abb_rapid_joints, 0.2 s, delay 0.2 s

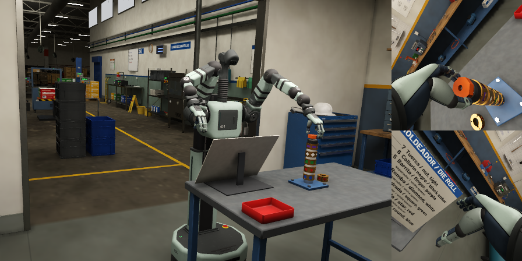R joints 161 -16 -66 129 -59 -17 -21, 385 -351 295, 0 0 -100, 100 0 0, 81, tips 13 -10 103, 18 89 104, 3 90 105, -11 90 102. L joints 152 2 0 93 4 -22 0, 603 222 274, 0 0 -100, -100 -7 0, 51, tips 13 -7 105, 20 -71 106, 6 -71 106, -9 -34 56. Torso joints 679. Base. Camera 1774 -1181 546, -85 50 -16, 49 87 5
T_ROB_R: MoveAbsJ [160.9,-16.1,-66.1,129.1,-59.2,-17.0,-20.8], vmax, fine, tool0;
T_ROB_R: g_MoveTo 80.6;
T_ROB_R: Set_thumb [12.5,-10.3,103.3];
T_ROB_R: Set_index [17.7,89.0,104.3];
T_ROB_R: Set_middle [3.3,89.6,105.3];
T_ROB_R: Set_ring [-10.5,89.9,102.2];
T_ROB_L: MoveAbsJ [151.9,2.2,0.3,92.7,3.9,-21.8,-0.2], vmax, fine, tool0;
T_ROB_L: g_MoveTo 51.4;
T_ROB_L: Set_thumb [12.5,-7.0,104.6];
T_ROB_L: Set_index [20.1,-71.0,105.5];
T_ROB_L: Set_middle [5.6,-71.0,105.7];
T_ROB_L: Set_ring [-8.8,-33.5,55.7];
Set_torso [678.5];
Set_base [0.0,0.0,0.0];

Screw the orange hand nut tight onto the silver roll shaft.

T_ROB_L: MoveAbsJ [151.8,2.2,0.3,92.7,4.0,-21.8,-0.2], vmax, fine, tool0;
T_ROB_L: g_MoveTo 30.4;
T_ROB_L: Set_thumb [13.5,-23.2,103.3];
T_ROB_L: Set_index [19.2,-62.8,105.2];
T_ROB_L: Set_middle [5.1,-61.7,104.0];
T_ROB_L: Set_ring [-8.8,-33.5,53.7];
Set_base [-0.1,0.0,0.0];
